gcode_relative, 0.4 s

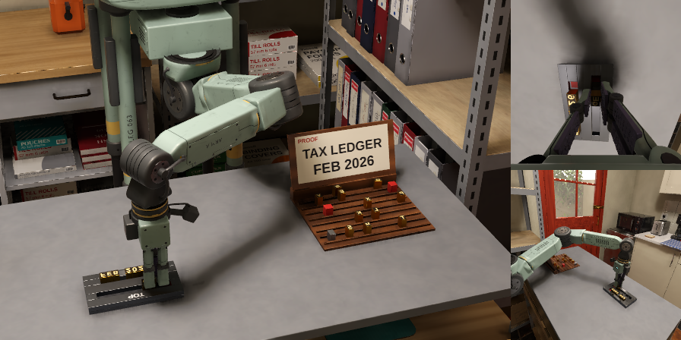R 732 -226 49, -7 1 -100, 100 -6 -7, 16. Base. Camera 1943 -467 998, -81 29 -51, 34 94 0

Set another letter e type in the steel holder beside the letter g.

G91 G1 X-1.5 Y-0.5 Z-5.6 A-0.5 B-1.8 C0.0 S12.6
